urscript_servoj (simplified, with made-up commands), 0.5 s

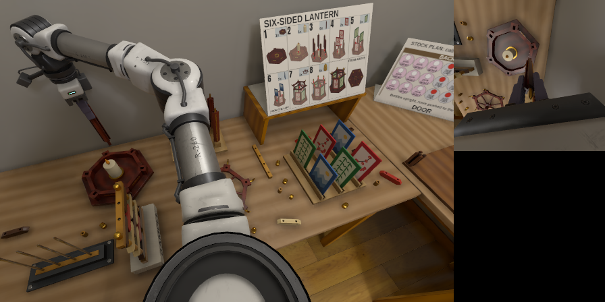R joints -9 99 -89 62 -82 95 -52, 730 419 246, -1 0 -100, 83 56 -1, 17. Torso joints 675. Base. Head 0 52. Camera 245 0 680, 62 0 -79, 0 -100 0
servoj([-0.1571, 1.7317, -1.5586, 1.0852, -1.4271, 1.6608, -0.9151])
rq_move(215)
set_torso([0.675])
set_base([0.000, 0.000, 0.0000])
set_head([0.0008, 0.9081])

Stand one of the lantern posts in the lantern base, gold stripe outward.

servoj([-0.2666, 1.6912, -1.5920, 0.9729, -1.4612, 1.6229, -0.9676])
rq_move(255)
set_base([0.000, 0.000, 0.0001])
set_head([-0.0001, 0.9061])
